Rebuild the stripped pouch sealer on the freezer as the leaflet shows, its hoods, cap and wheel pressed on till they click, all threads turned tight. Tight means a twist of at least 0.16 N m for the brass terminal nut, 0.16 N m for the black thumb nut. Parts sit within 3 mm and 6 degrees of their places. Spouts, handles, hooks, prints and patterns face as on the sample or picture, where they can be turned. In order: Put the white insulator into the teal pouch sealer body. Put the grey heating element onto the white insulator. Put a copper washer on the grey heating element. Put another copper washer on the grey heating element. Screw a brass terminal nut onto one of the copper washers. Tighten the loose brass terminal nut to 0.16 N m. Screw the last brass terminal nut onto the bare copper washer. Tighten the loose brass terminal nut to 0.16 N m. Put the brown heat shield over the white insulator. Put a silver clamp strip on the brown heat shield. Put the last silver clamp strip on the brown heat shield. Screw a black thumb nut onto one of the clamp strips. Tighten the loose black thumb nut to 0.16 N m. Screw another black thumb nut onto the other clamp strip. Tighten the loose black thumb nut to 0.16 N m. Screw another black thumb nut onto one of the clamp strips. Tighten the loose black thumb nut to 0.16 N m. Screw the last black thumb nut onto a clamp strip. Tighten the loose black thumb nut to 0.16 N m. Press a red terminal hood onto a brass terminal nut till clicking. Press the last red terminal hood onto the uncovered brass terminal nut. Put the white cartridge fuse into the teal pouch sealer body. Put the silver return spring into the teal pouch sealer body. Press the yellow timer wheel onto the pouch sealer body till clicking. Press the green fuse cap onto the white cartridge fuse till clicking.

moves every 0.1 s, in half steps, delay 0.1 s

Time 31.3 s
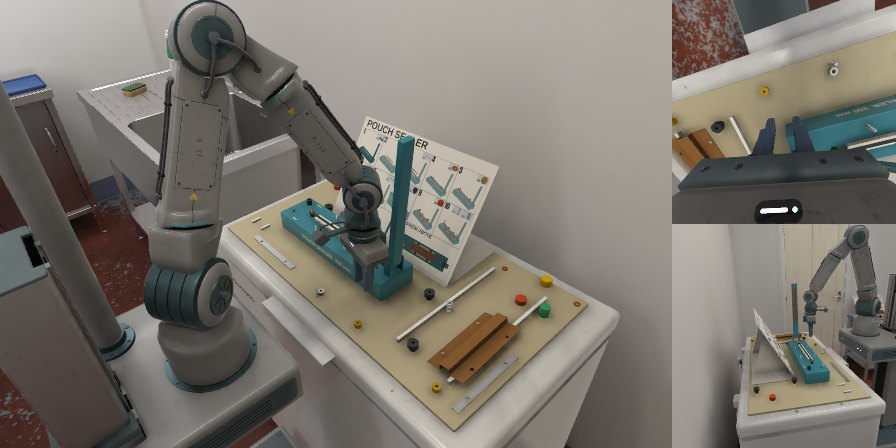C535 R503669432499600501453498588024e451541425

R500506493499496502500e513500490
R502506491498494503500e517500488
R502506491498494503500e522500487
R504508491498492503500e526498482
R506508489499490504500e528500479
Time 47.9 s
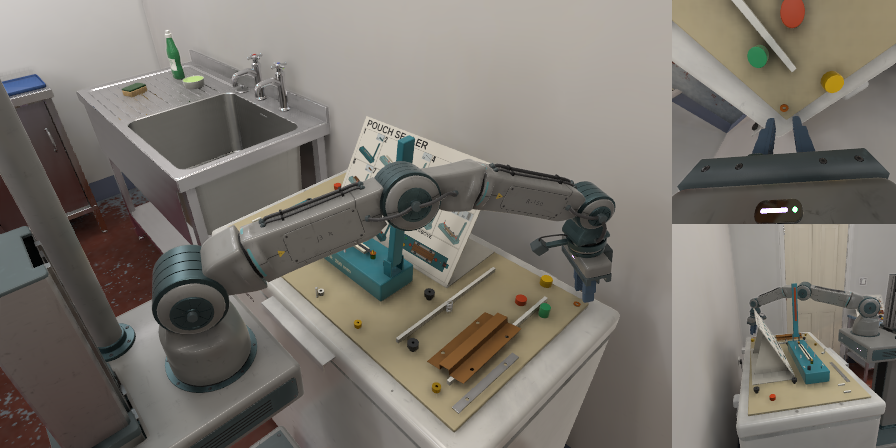C535 R619680429522597500496501600024e521604415

R498526503499500514500
R499534502499500512500
R500528500
R498518499
R500512500
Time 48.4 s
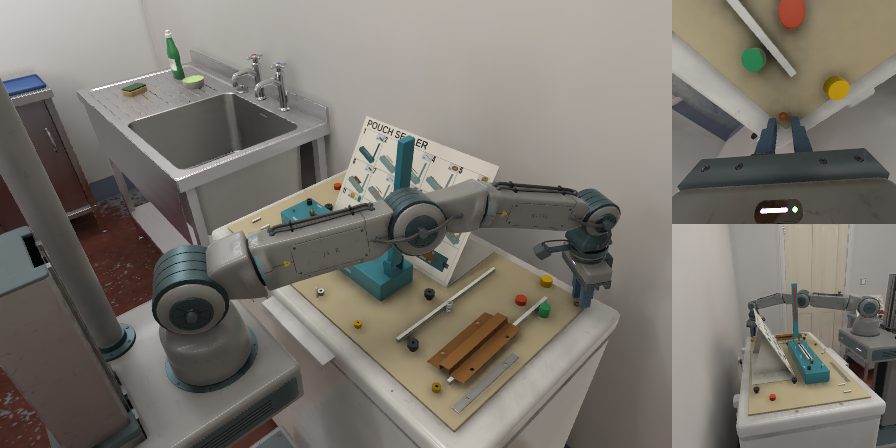C535 R619686429515599500496501600020e524617413

hold
hold
R500502500500500500489
hold
hold
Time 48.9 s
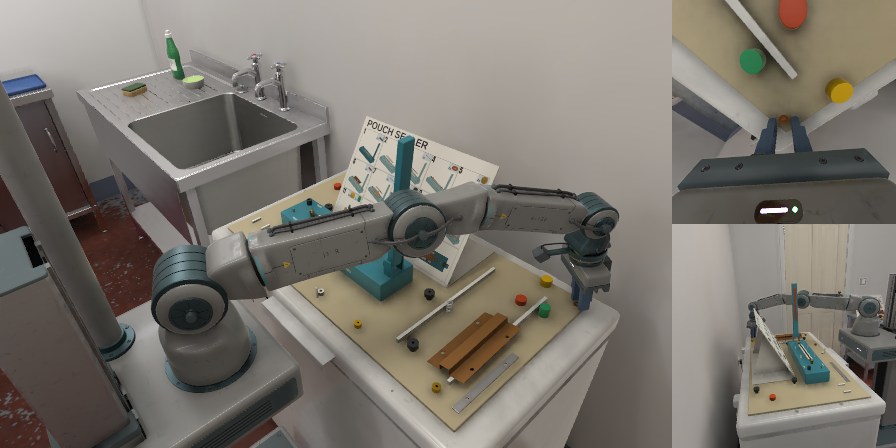C535 R619687429515599500496501600012e524617413

hold
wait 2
R496486499504498501500
R487470500509498502500
R470460497515496504500
R448464496522494507500
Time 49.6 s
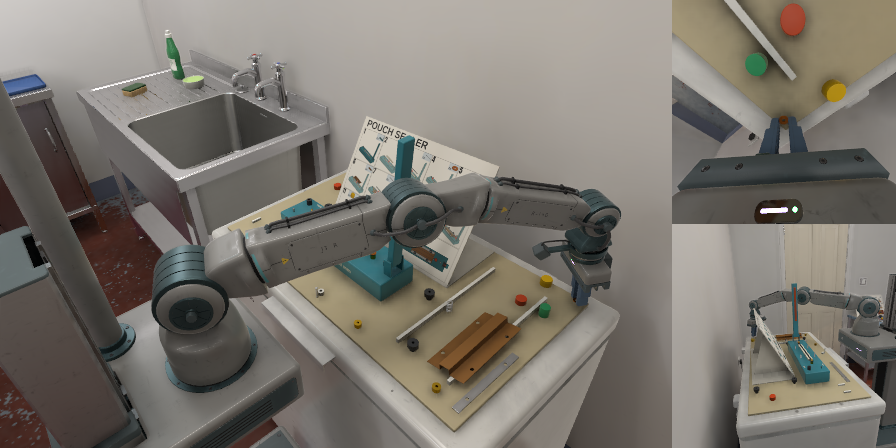C535 R616682429514599506494494600012e522606412

R426464495530492507500
R409464495534492508500
R396466495531492508500
R395472494528492506500
R393476493522492504500
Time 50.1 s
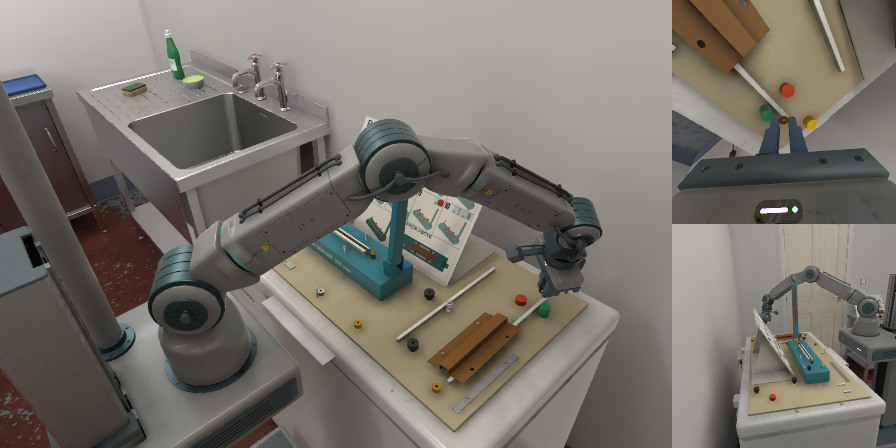C535 R592673428507594534487467594012e512575398

R390480490518492503500
R390484490513492502500
R392488491510494503500
R392490494508494503500
R392492497506494502500
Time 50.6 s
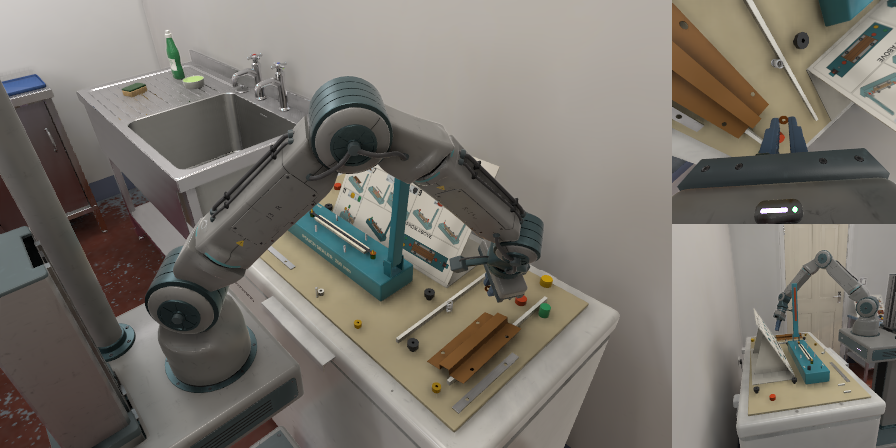C535 R559669426504589546481456588012e497557387

R393492500504496501500
R392494501503496500500
R392494507
R395494514502498501500
R395494524502498501500
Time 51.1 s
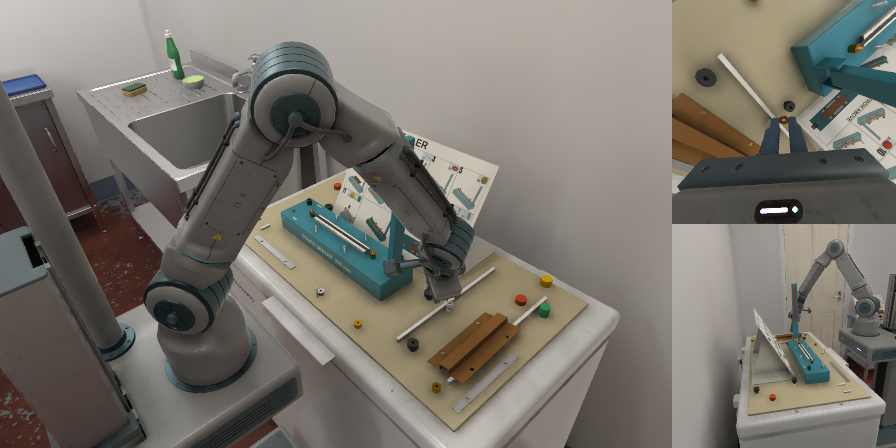C535 R533667427503588548479454586012e481546384

R398494533
R404494545
R409494555499500502500
R418494566499502502500
R425494577496504502500
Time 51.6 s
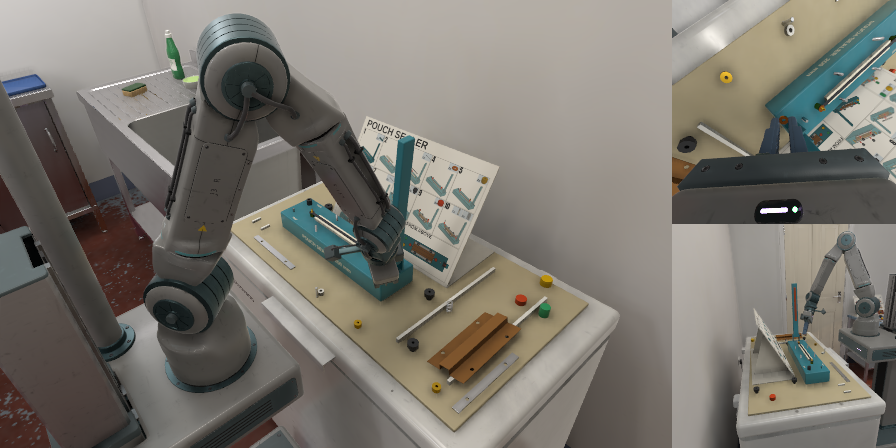C535 R507666441503588548479454586012e468539388

R433494582496504502500
R440494587494504501500
R447494588490506500500
R453494590488506499500
R462494581488504499500e476500559
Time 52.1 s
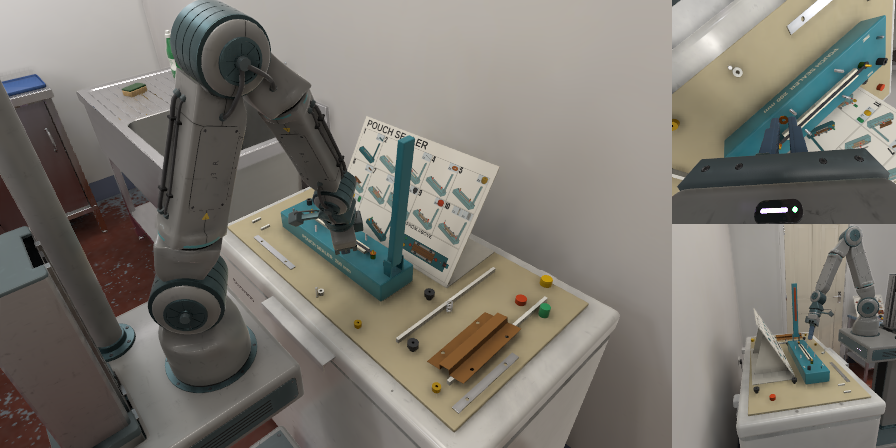C535 R492664464505591540484461591012e460537402

R469496569488504499500e475502554
R472496561488506499500e472504554
R470498563486506499500e471508558
R470498567482506497500e472512561
R471498573481508496500e473516567
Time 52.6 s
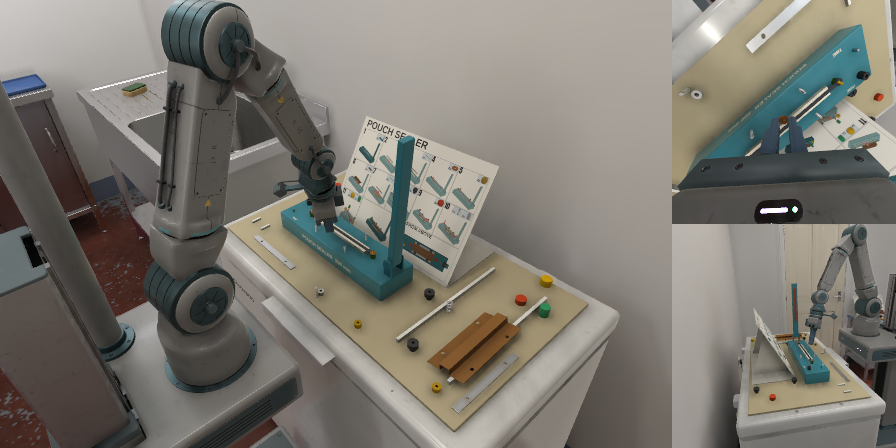C535 R483663484509596526488475596012e453539418

R469500579476508495500
R466502582474508495500
R470506577475508494500
R475510564479506494500
R482518544485504496500
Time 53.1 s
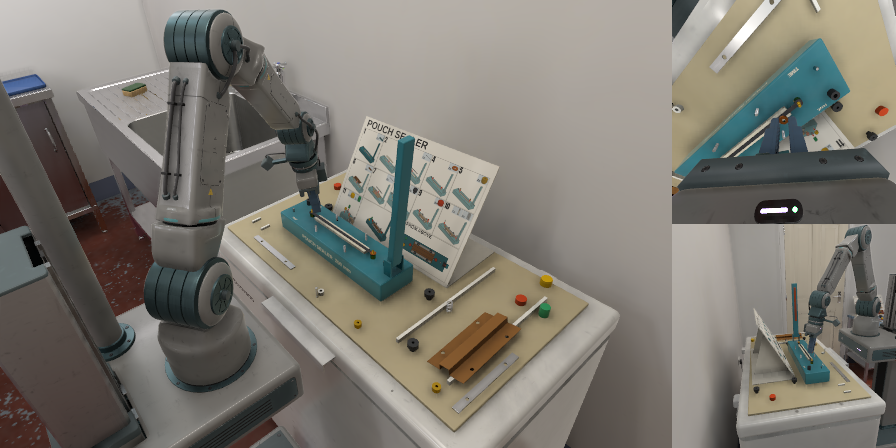C535 R476664502514599505494496600012e446547439

R491520526492502497500
R496512509
R499502502500500500500
hold
R500500500
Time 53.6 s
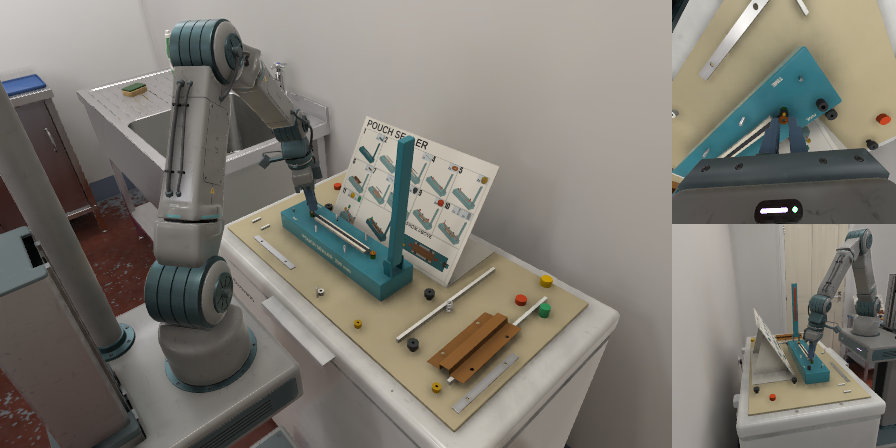C535 R475667506516599501495499600012e445550444

hold
hold
hold
R499502502499500502500
R499504502
R500508500
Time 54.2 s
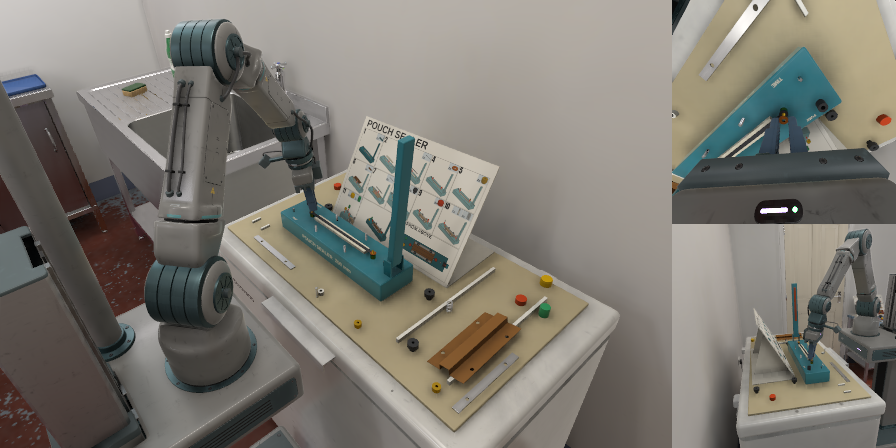C535 R474667506515599501495500600012e445550444

R500512500502500501500
R500512500
R500512500
hold
hold
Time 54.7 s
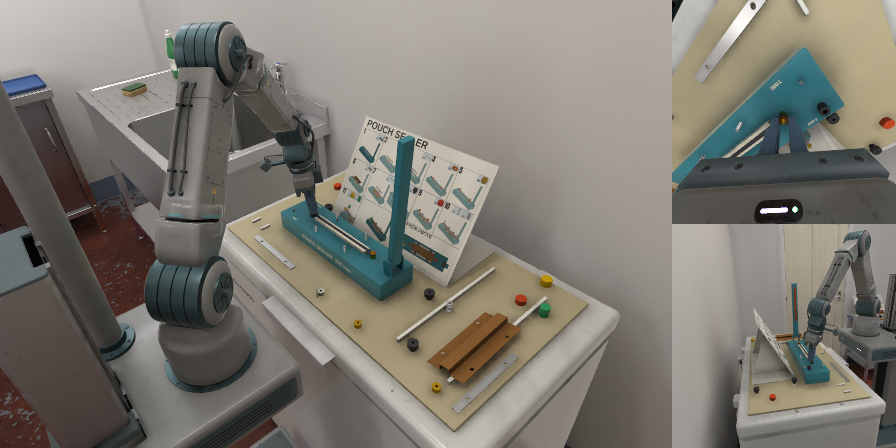C535 R474670506514599501495499600012e445551446

hold
hold
R500498500500500500510
R500498500500500500508
hold
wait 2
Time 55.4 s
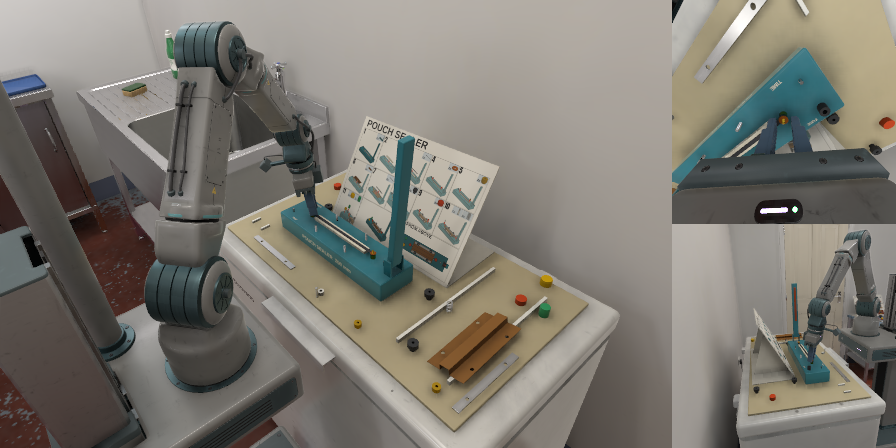C535 R474670506514599501495499600020e445551446

hold
R502484491497494500500
R503470482497486500500
R509470462496468502500
R516480439495450504500
R520488423492438504500
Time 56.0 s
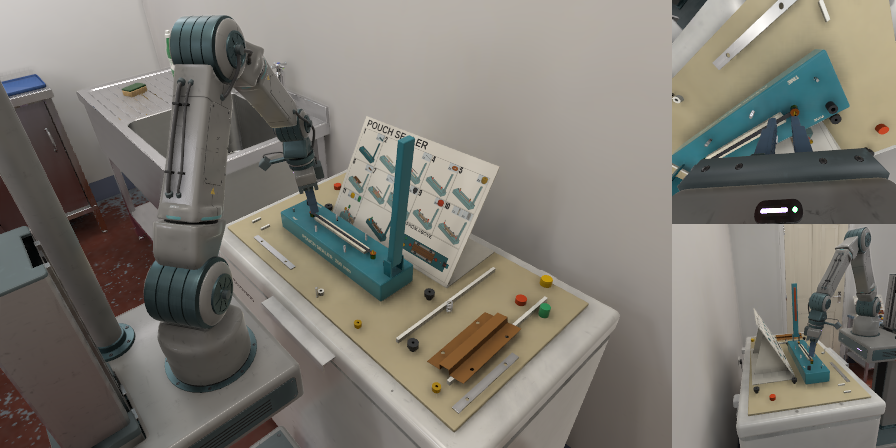C535 R476665498513599501472502596020e448546437

R520494413492430504517
R520502410492426504500
R521508406490426503500
R522512407490426503500
R522514407492424504500
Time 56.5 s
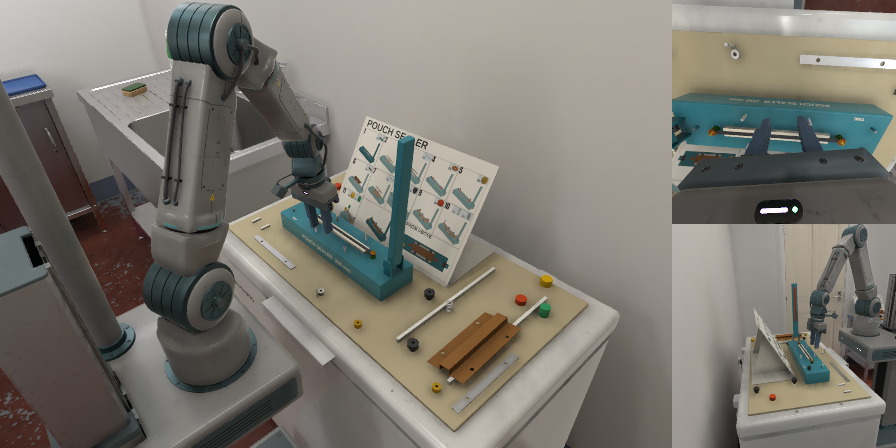C535 R482666474509600501418507557037e453540422

R524518408495424504500
R525520409495426504500
R529522412493426502500
R530522413493424502500
R530522413495424504500
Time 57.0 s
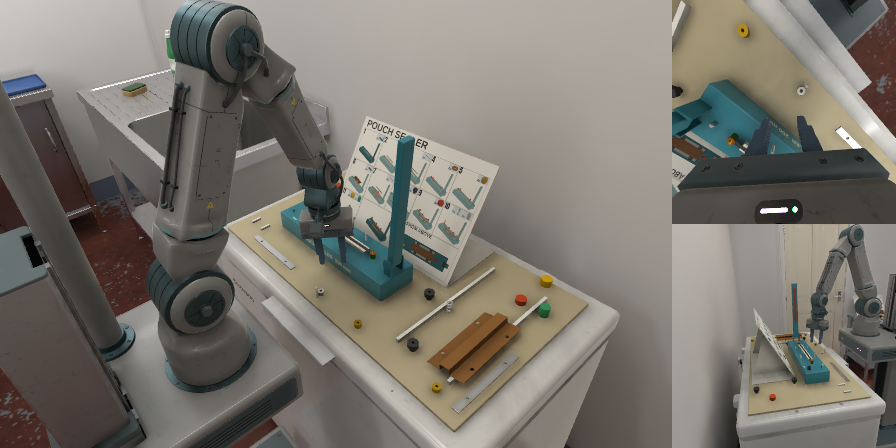C535 R490672447506600500402506482037e459538410

R532522414496426505500
R529522417498426503500
R530518420498428503500
R526514429498436503500
R523514440498446503500
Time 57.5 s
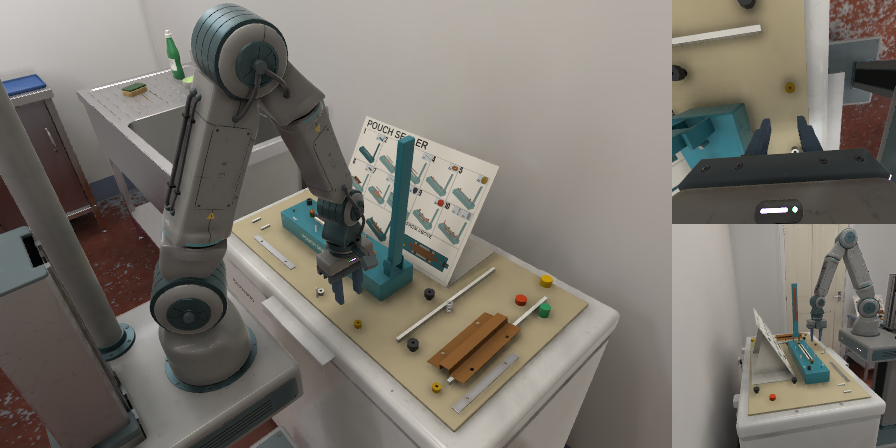C535 R498677426502600500432501427037e468540399

R518518456499460502500
R512518471499474502500
R504512485499486502500
hold
hold
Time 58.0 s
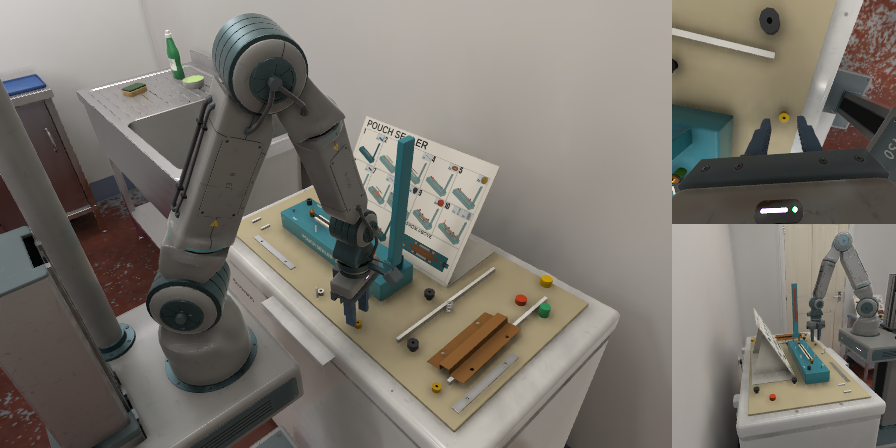C535 R500680420500600499446500416037e474542395

hold
hold
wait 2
R501512498
R501524498
R502528501
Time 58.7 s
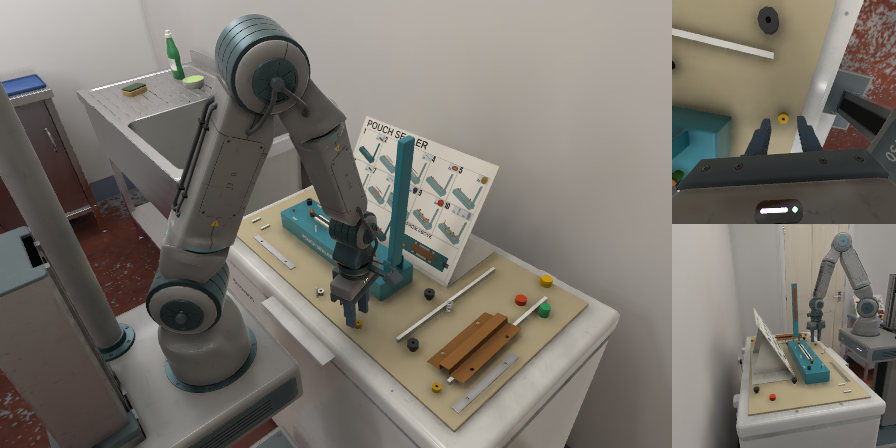C535 R500683420500600499445500416037e476543396

R500524500
R500518500
R500510500
R500504500
hold
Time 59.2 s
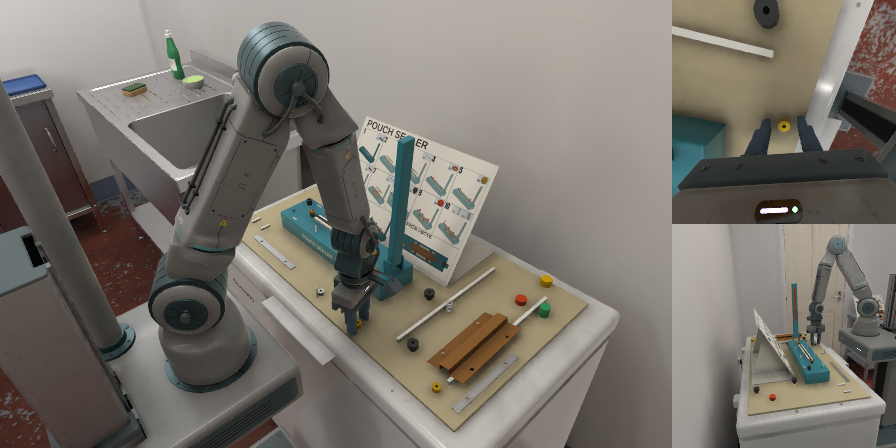C535 R500687420500600500445500416037e480545399

hold
R501500498500500500470
hold
R500500500
hold
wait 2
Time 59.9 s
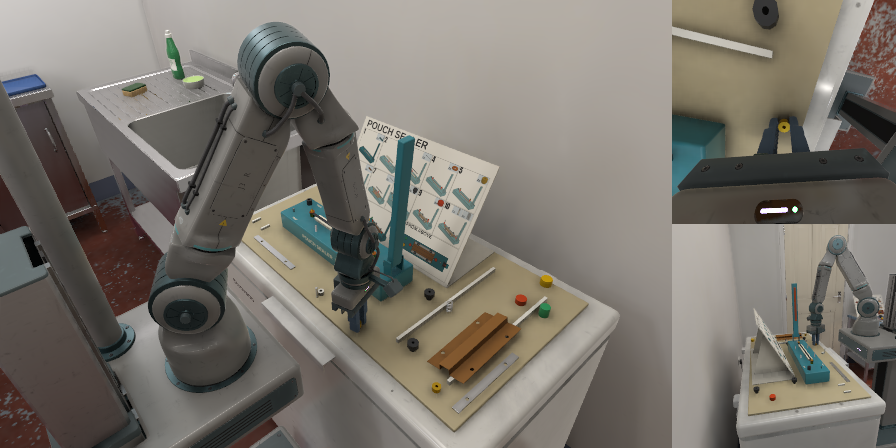C535 R500687420500600500445500416016e480545399

R497484508500496500500
R490468517500488500500
R476466539500472500500
R463472562500456500500
R453472582500444500500
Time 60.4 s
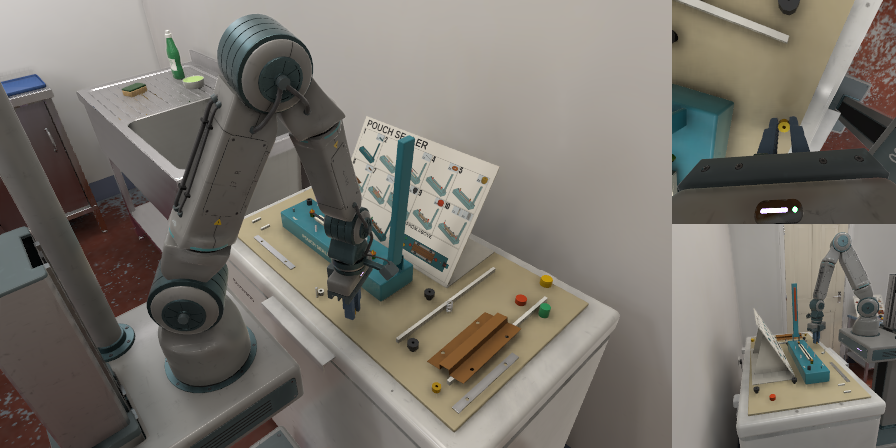C535 R494680430501600499468499405016e473542399

R447470588502438501500
R445470591502434501500
R448468593502432501500
R454468595502432501500
R458470596500432500500
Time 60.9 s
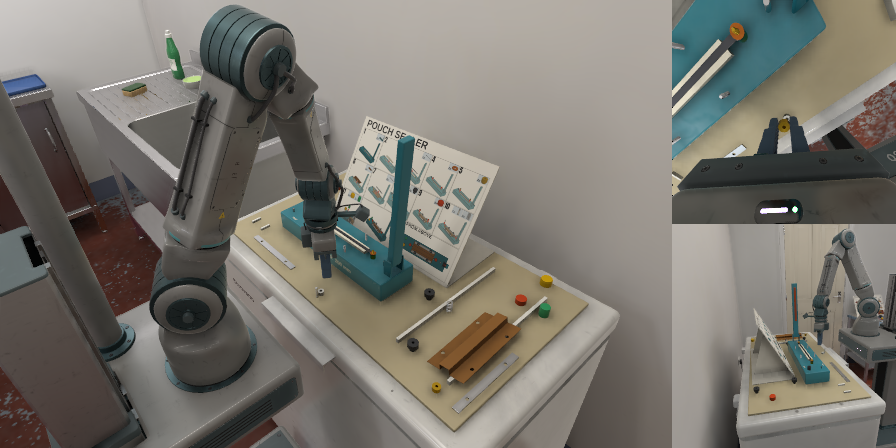C535 R481672453501600500524499403016e469541405

R467474600500430500500
R477476605502430501500
R485478606500430503500
R490480607500430500500
R493482607500432500500
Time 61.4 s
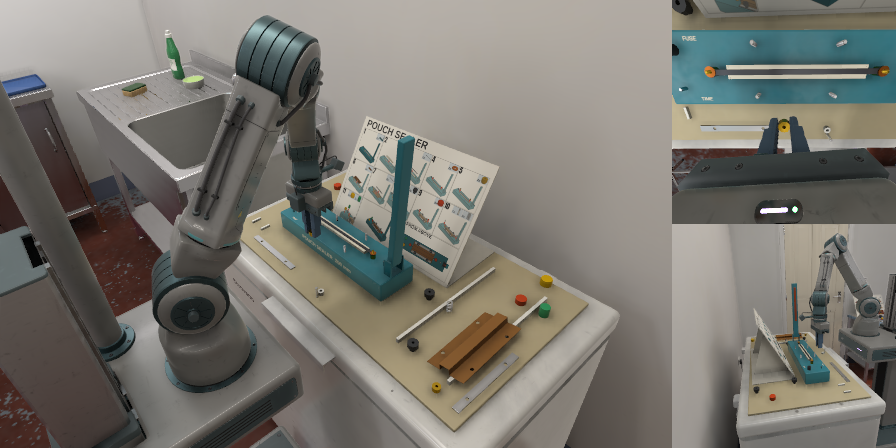C535 R475665484501600499583498444016e480549416

R492486604502434501500
R493494592502440501500
R495502576500448500500
R496514555501464498500
R498522533503478500500
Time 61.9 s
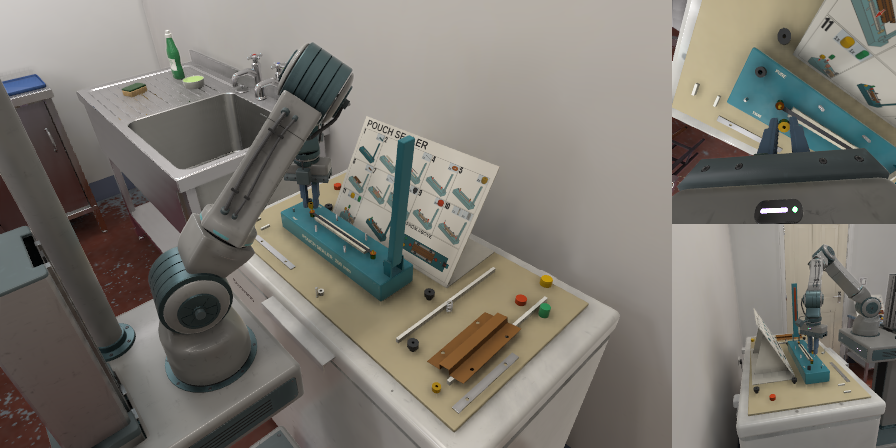C535 R474664504501600499599499485016e488562430

R499516514
R500506503500498500500
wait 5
R500500500
R500502500
R500506500
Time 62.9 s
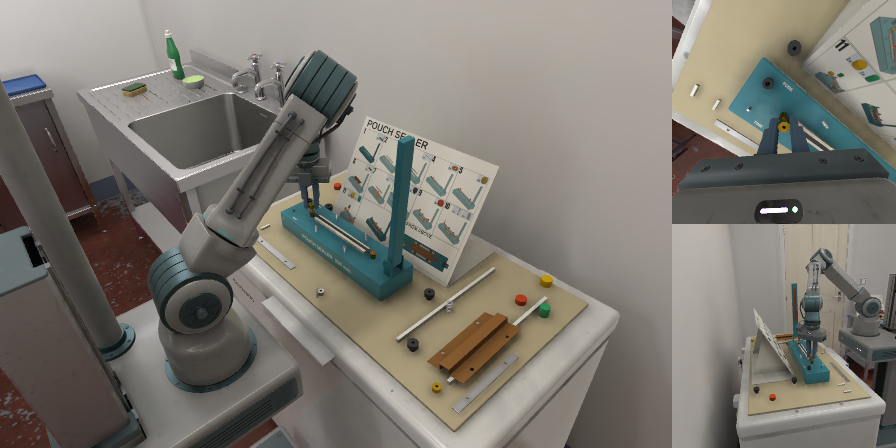C535 R474667506501600500599499489016e489564432

R500508500
R500510500
R500510500
hold
hold
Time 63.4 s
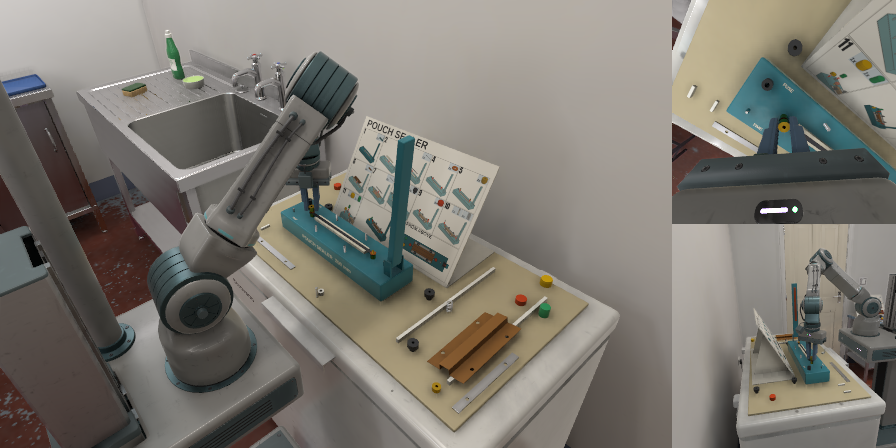C535 R473669506501600500599499489016e490565433

R501502498500546500500
R501502498500592500500
R501502498500608500500
R501502498500610500500
R501502498500612500500
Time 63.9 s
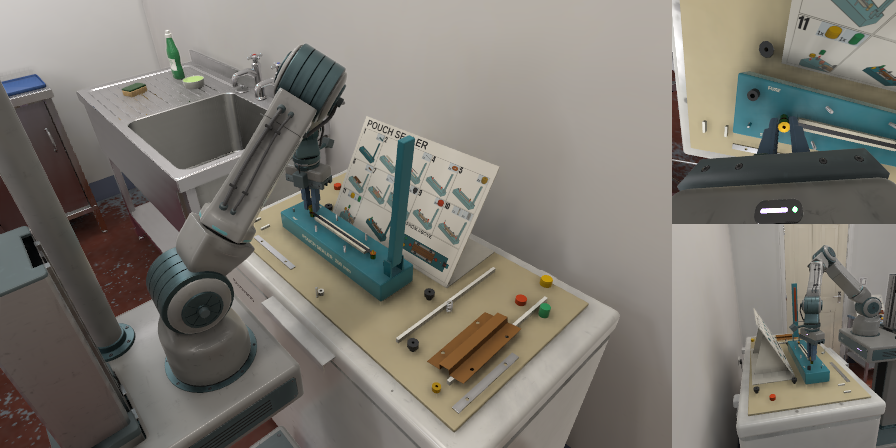C535 R474669506501600500574499432016e482560435

R501502498500610500500
R501502498500610500500
R501502498500610500500
R501502498500610500500
R501502498500610500500
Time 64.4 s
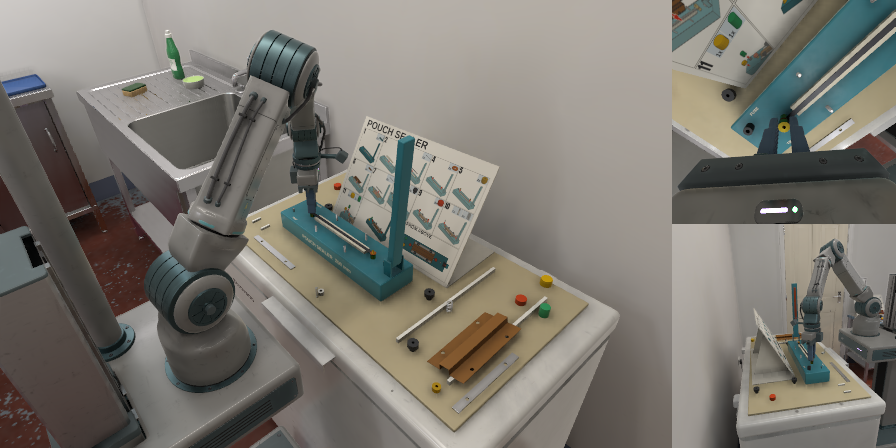C535 R474669506500600500479500402016e472555437

R501502498498610499500
R501502498498610499500
R501502498498610499500
R500502500498610499500
R500500500498610499500
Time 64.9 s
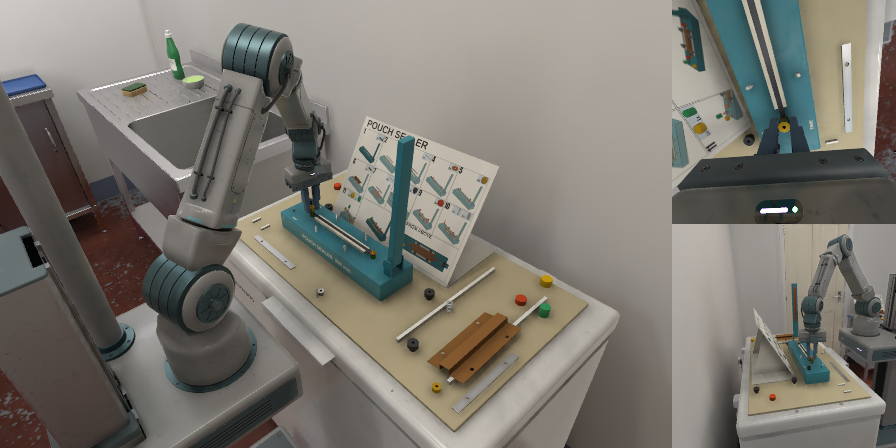C535 R473669506500600500405501468016e462552440

R500500500498610499500
R500500500498608499500
R500500500498608499500
R500500500498610499500
R500500500498610499500
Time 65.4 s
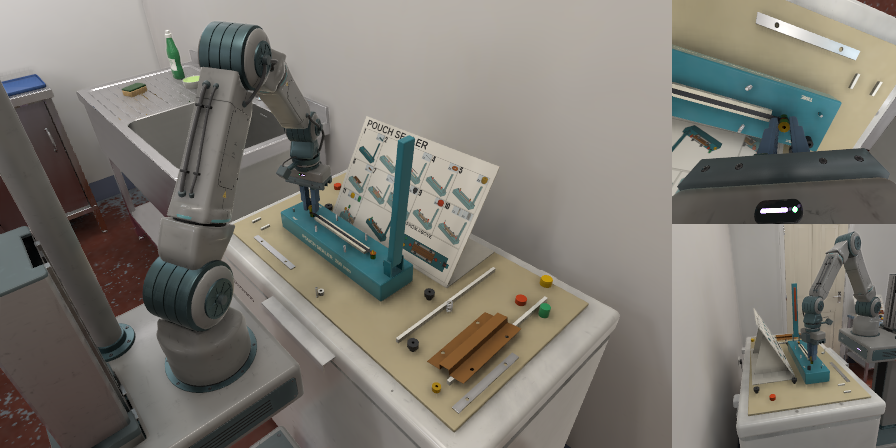C535 R473669506501600501423500564016e453551443

R500500500498610499500
R500500500499610502500
R500500500499610502500
R500500500499610502500
R500500500499610502500
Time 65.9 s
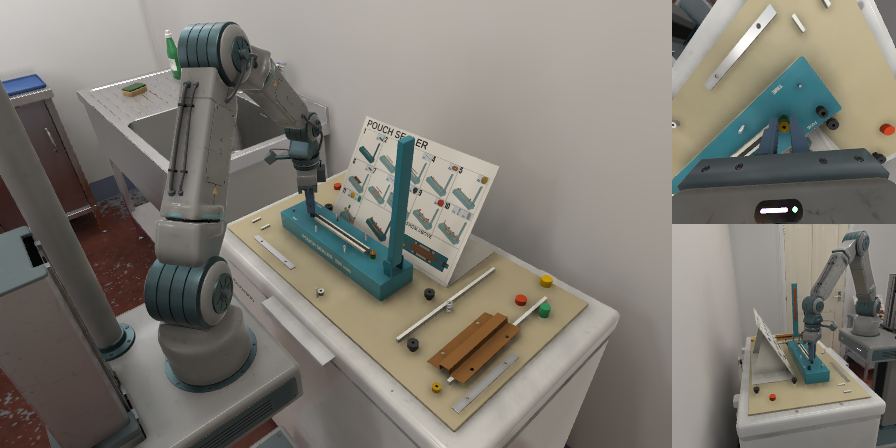C535 R473669506500600501516499599016e445552446

R500500500499610502500
R501500498499610502500
R501500498499608502500
R501500498499608502500
R501500498499610502500
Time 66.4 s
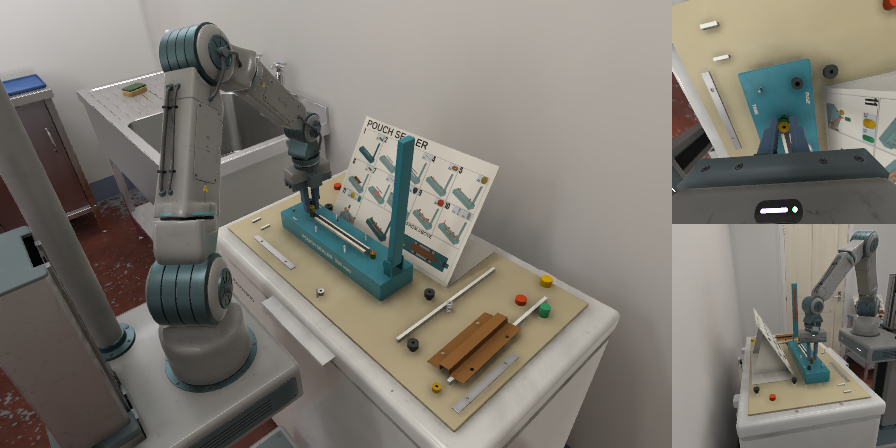C535 R473669506500600501593499537016e436554450

R501500498499610502500
R501500498499602502500
R501500498499564502500
hold
R500500500499504502500
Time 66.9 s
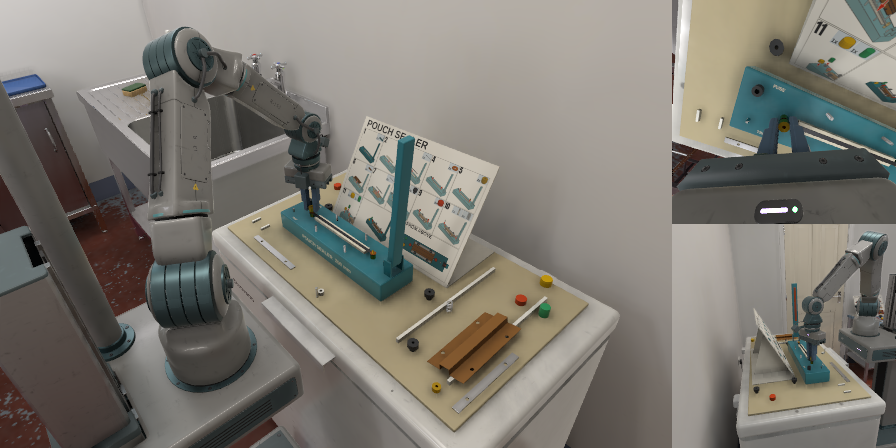C535 R473669506500600500591500459016e429556453

hold
hold
R500500500499498502510
R500500500499498502508
hold
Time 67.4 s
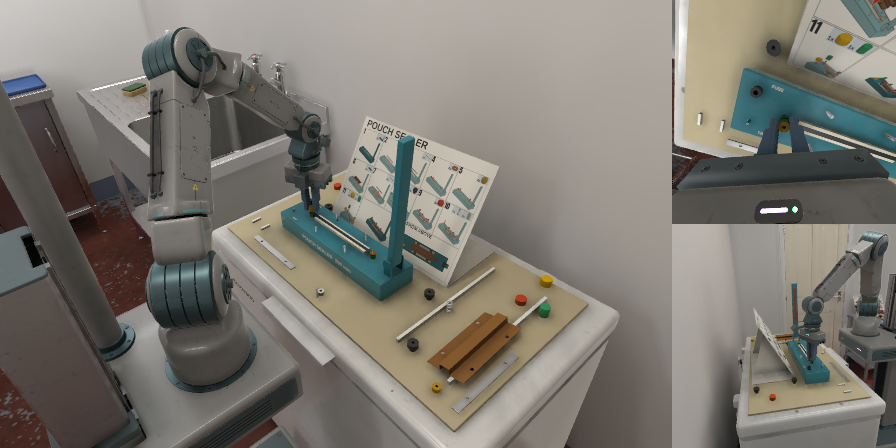C535 R473669506500600500591500459024e429556453

hold
R500500497500494500500
R500500497500456500500
R500500497500416500500
R501498498500398500500
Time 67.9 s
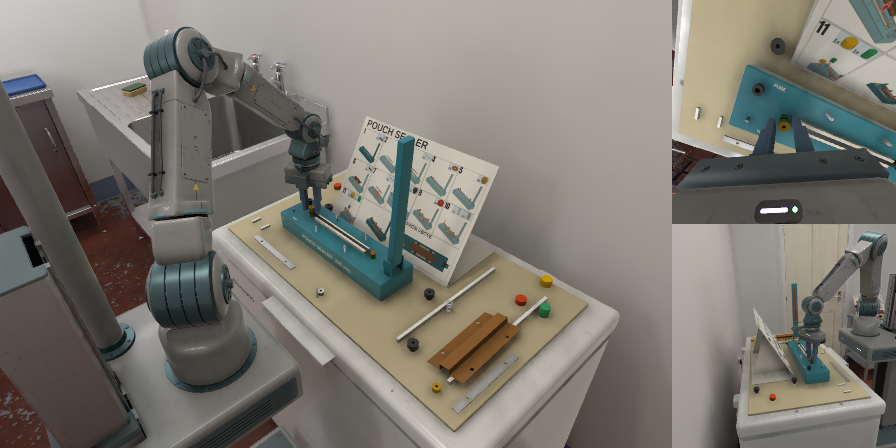C535 R473669506500600500599500490024e432555452

R500498500500396500500
R500500500502396501500
R500500500502396501500
R501500498500394500500
R500500500500394500500
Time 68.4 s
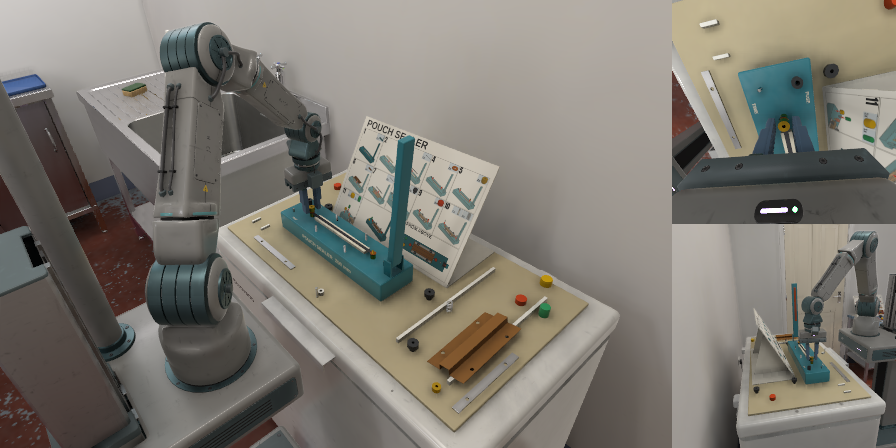C535 R473669506500600500563500577024e441552448

R500500500500396500500
R501498498500396500500
R500498500500394500500
R500500500500394500500
R500500500499396502500
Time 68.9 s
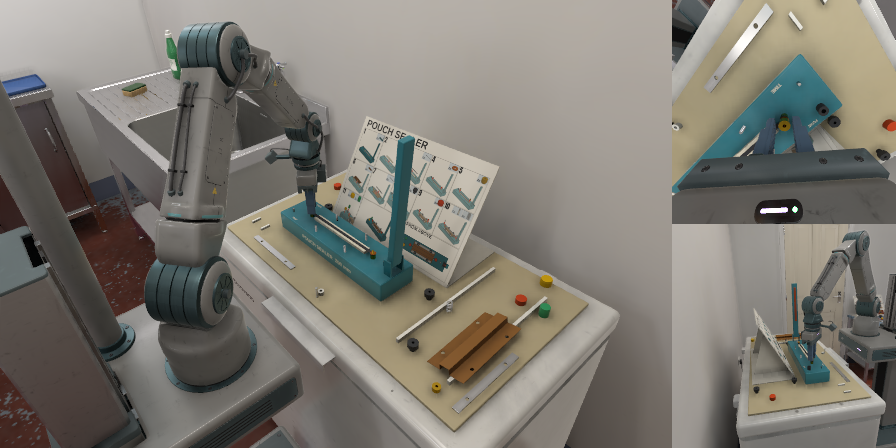C535 R473669506501600500479500598024e449552445

R500500500499396502500
R500500500500396500500
R501500498500396500500
R500500497500394500500
R500500500500394500500
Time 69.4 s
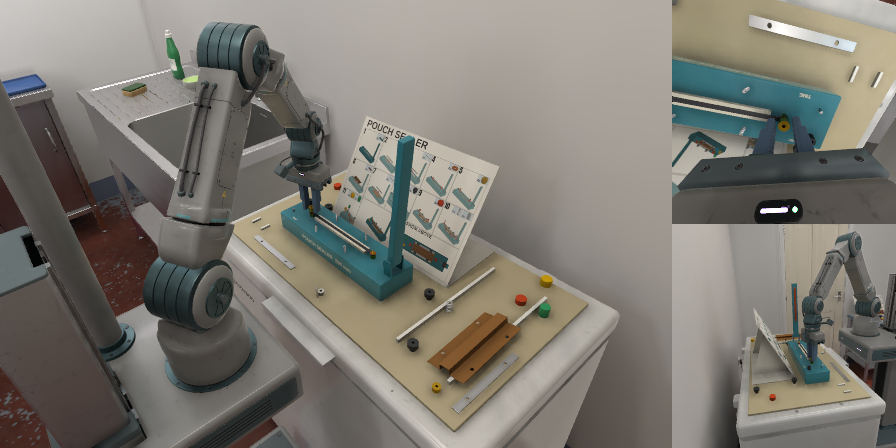C535 R473669506501600500407501537024e458552442

R500500500500396500500
R500500500500396500500
R500500500499394502500
R500500500499394502500
R500500500500396500500
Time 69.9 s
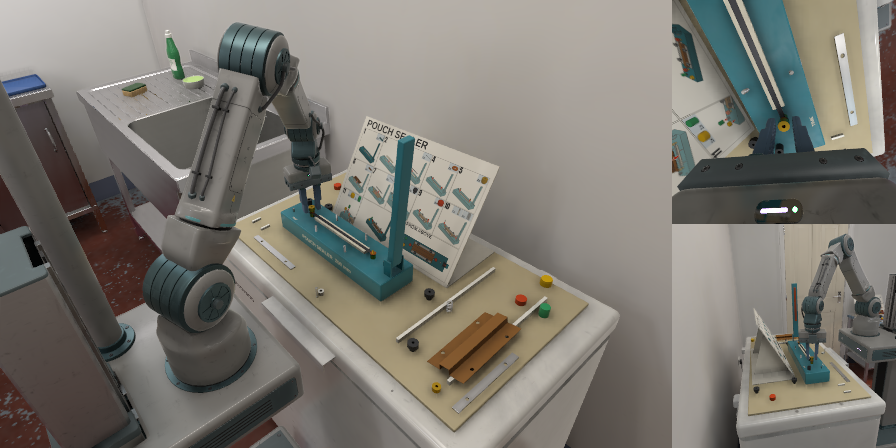C535 R473669506501600500418501442024e466554439

R500500500502396501500
R501500498502396501500
R501502498500394500500
R500500500500394500500
R499500502500396500500
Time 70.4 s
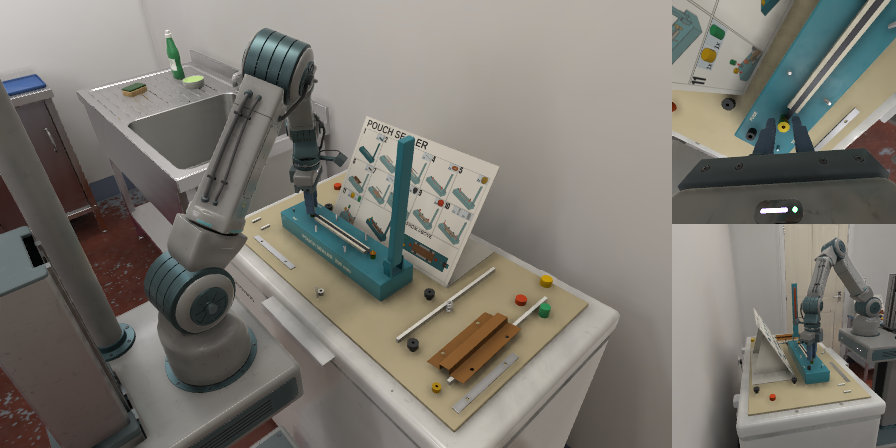C535 R473669506501600500503500400024e476557436

R501500498500396500500
R500500500500394500500
R500500500500394500500
R500500500500396500500
R501500498500396500500
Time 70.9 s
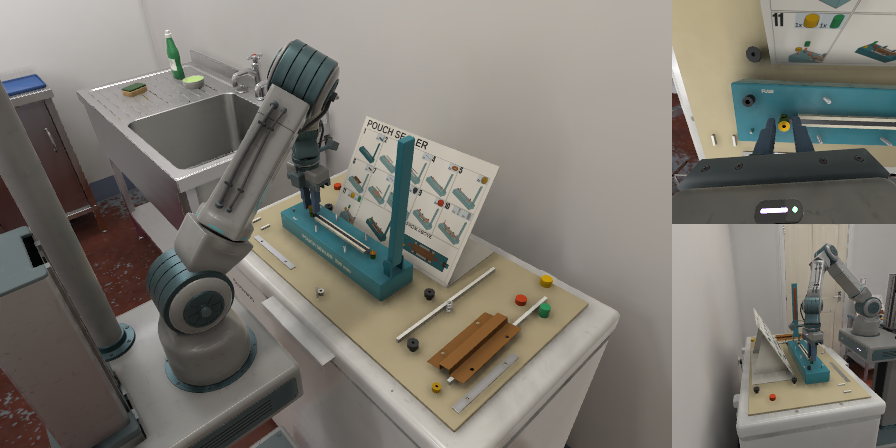C535 R473669506502600500585499447024e486562434

R500500500499402502500
R500500500499438502500
hold
hold
hold
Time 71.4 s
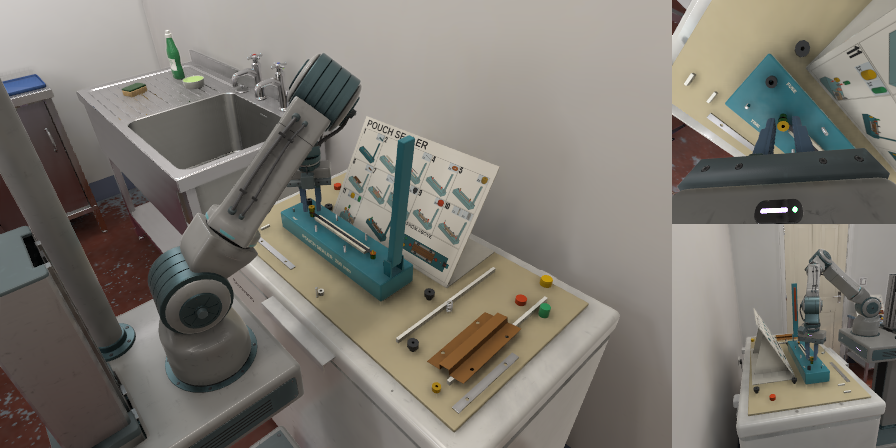C535 R474669506501600500600499501024e490565433

R500500500502500501484
hold
hold
hold
R500500500500508500500
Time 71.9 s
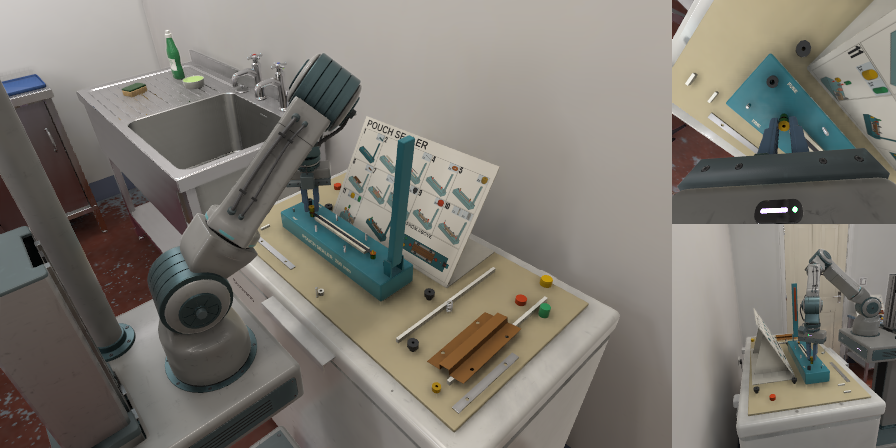C535 R473669506501600500600499502015e491565432

R500500500500544500500
R500500500498584499500
R500500500498602499500
R500500500500604500500
R501500498500604500500
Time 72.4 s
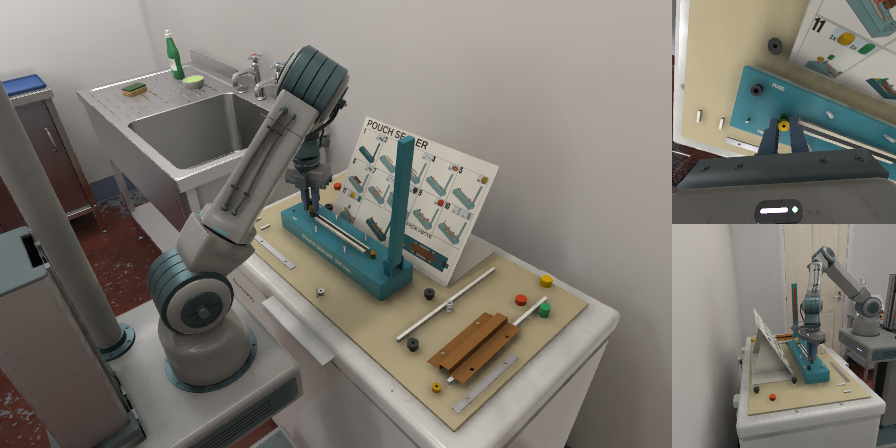C535 R473669506501600500582500443015e483560434

R501500498498606499500
R501500498498606499500
R501500498498604499500
R501500498498604499500
R501500498498606499500
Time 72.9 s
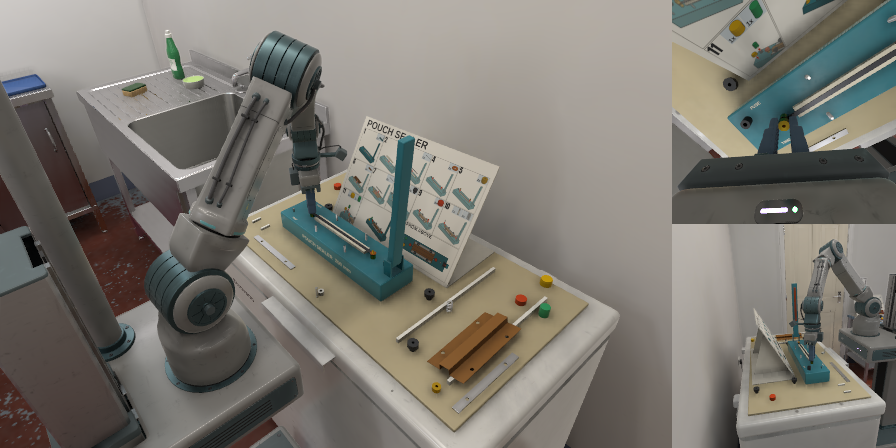C535 R473669506501600501489501401015e473556437

R501500498498606499500
R501500498498604499500
R501500498497604500500
R501500498499606502500
R501500498499606502500
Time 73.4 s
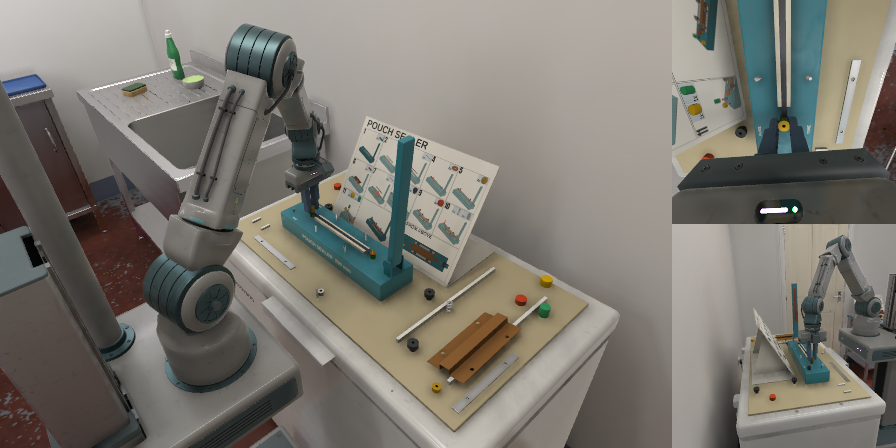C535 R473669506501600501411501455015e464553440

R501500498497604500500
R500500497497604500500
R500500497499606502500
R500500497499606502500
R500500497499604502500
